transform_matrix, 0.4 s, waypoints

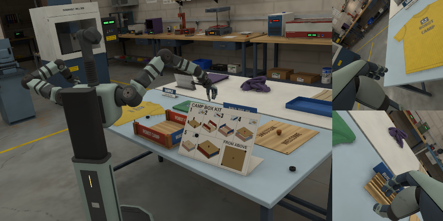R 504 -583 977, 0 0 -100, 88 -47 0, 25, tips 13 21 104, 20 58 106, 5 58 106, -8 34 55. L 423 365 1061, -1 0 -100, -100 -5 1, 81, tips 13 10 103, 18 -89 104, 3 -89 105, -11 -90 102. Base. Camera -1386 -890 1613, 89 30 -34, 28 -95 -10
right matrix: 0.468 0.884 0.000 0.504 0.884 -0.468 0.002 -0.583 0.002 -0.001 -1.000 0.977; gripper: 0.025; thumb: 0.013 0.021 0.104; index: 0.020 0.058 0.106; middle: 0.005 0.058 0.106; ring: -0.008 0.034 0.055
left matrix: 0.049 -0.999 -0.011 0.423 -0.999 -0.049 0.003 0.365 -0.003 0.010 -1.000 1.061; gripper: 0.081; thumb: 0.013 0.010 0.103; index: 0.018 -0.089 0.104; middle: 0.003 -0.089 0.105; ring: -0.011 -0.090 0.102
base: 0.000 0.000 0.000

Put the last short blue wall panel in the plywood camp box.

right matrix: 0.468 0.884 0.000 0.504 0.884 -0.468 0.002 -0.584 0.002 0.000 -1.000 0.977; thumb: 0.013 0.020 0.104; ring: -0.008 0.034 0.054
left matrix: 0.050 -0.999 -0.010 0.423 -0.999 -0.050 0.002 0.364 -0.003 0.010 -1.000 1.062
base: 0.060 -0.086 0.002
